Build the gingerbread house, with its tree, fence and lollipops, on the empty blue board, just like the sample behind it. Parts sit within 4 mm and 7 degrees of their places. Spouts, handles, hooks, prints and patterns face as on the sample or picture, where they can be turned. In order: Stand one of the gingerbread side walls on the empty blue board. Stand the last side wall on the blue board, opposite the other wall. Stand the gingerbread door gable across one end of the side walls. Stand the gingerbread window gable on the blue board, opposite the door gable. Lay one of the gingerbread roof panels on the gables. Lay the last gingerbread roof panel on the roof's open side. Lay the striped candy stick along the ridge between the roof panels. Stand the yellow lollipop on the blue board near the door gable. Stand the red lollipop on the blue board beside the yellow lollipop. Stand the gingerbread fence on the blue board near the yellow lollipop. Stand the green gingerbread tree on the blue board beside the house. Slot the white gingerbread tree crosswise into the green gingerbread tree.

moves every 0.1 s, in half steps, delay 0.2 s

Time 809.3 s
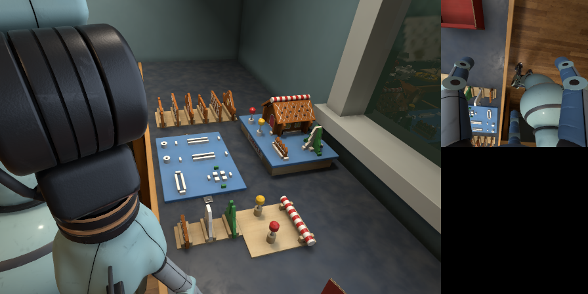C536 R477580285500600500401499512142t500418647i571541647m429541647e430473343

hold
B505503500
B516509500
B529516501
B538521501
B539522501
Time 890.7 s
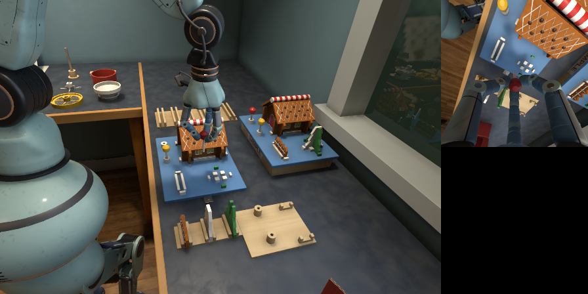C536 R489590394500600499596500527016t500484646i516509646m487507646e420473395

R420512591
R422522591
R425534585
R435552575
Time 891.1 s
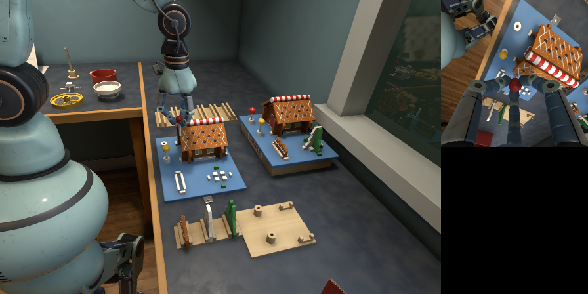C536 R471593413500600499596500527016t500484646i515509646m487507646e409471398

R447564563
R466564540
R484554519
R495534507
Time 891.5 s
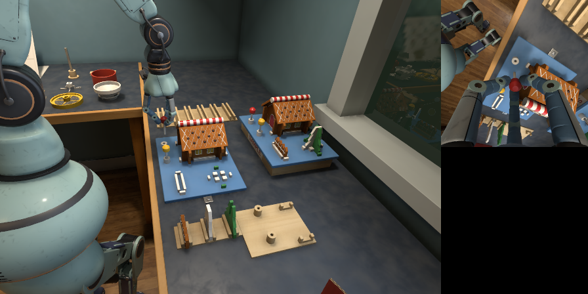C536 R460605426500600499596501527016t500484646i516509646m487507646e411473404

R499516504
R500506500
R500502500
R500500500
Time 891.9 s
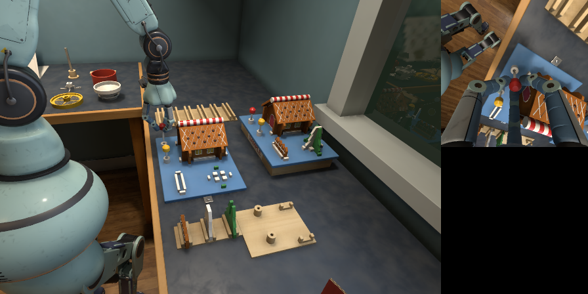C536 R459610427500600499596501527016t500484646i515509646m487507646e415474407

hold
hold
R500504498504500501500
R501508496506500501500
R501512496506500501500
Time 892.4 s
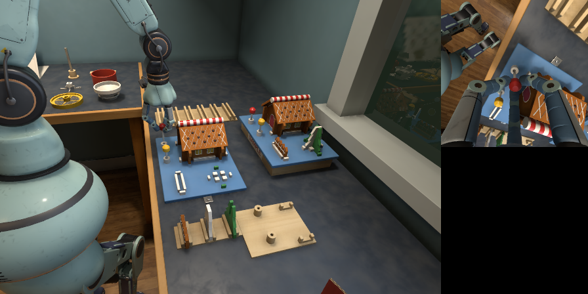C536 R459610427499600500596501527016t500484646i515509646m487507646e415475407

R500514498i487491492m513494493
R500514500
R500514502
R500512500
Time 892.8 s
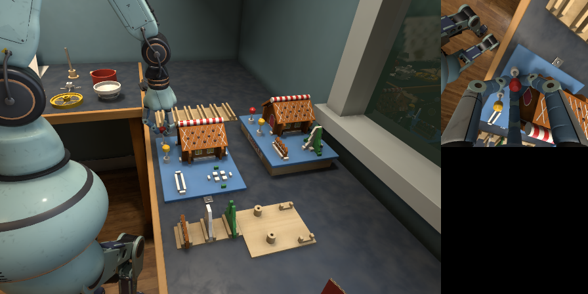C536 R459613427499600503596500527016t500484646i516509646m487507646e418475407

R500510500t500507497i491494495m509496496
R500508500
R500506500
R500504500
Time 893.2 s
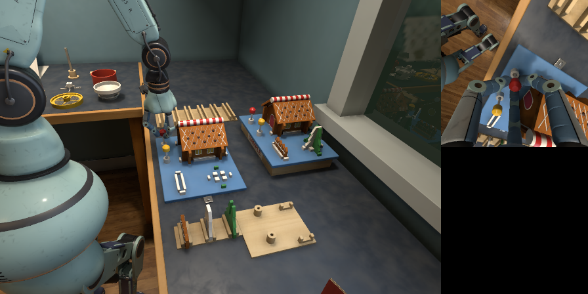C536 R459615427499600503596500527017t500484646i516509646m487507646e419476409

hold
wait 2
R500502500t500504498i495497498m504498498
Rt500501500i499500500m501500500
Rt500498500i502501500m498501500
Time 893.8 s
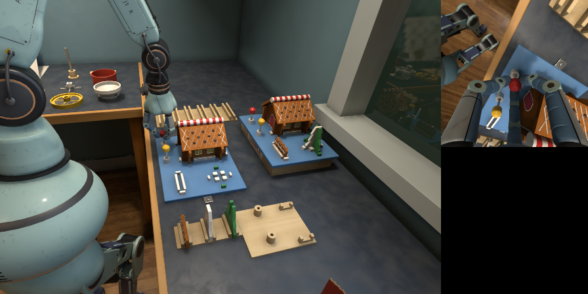C536 R459616427499600503596500527017t500484646i516509646m487507646e420477409

Rt500496500i504502500m496502500
Rt500491500i508504500m490506500
R500498500t500491500i507504500m491505500
R500486500t500494500i503502500m494504500
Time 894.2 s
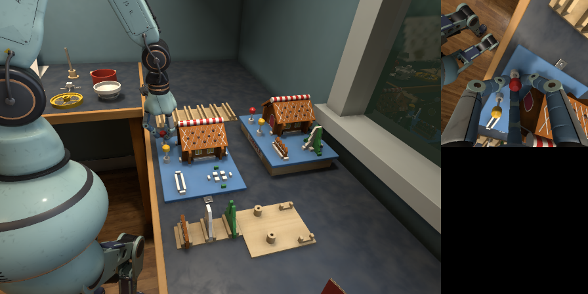C536 R459616427499600503596500527023t500481646i519510646m485509647e420477409

R501470494
R511458465
R523454431
R533466402500500502500
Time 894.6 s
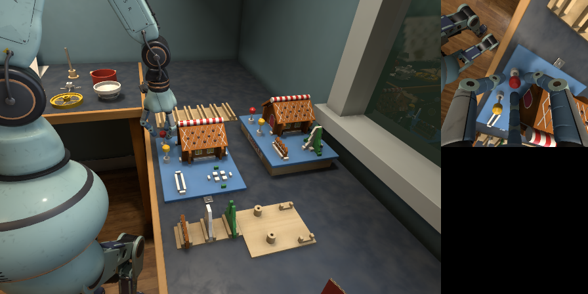C536 R459612425499600503596500527037t500474646i523513646m477513647e416474405

R539478383497500504500
R540488377495500503500
R540494377493500503500
R542498376493500505500
